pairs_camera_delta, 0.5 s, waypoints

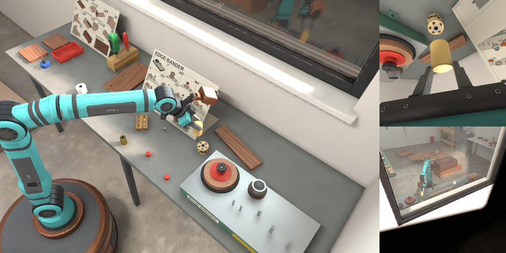R 34 -12 1267, 58 41 70, -19 -77 61, 42. Base. Camera 1175, 2 -63 -77

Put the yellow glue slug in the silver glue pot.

position x=+167 y=+114 z=-90 rotation rx=-0.9 ry=+8.6 rz=+9.6 grip=-10 | base forward=+0 left=+0 turn_left=+0.0
